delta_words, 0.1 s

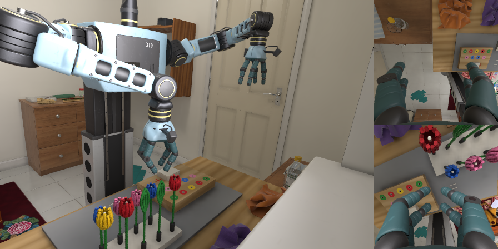R -62 289 593, 0 100 1, -87 1 -49, 18, tips 19 -17 131, 19 17 131, -19 17 131, -19 -17 131. L 265 60 918, 0 100 0, -65 0 -76, 112, tips 19 66 131, 19 -66 131, -19 -66 131, -19 66 131. Base. Camera 465, 2 27 96, 100 -7 0

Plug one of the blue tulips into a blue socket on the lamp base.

R left 7 up 6 near 47 tipnear 1 ccw 17 open 2t500499500i500501500m500501500r500499500 L right 0 tipaway 0
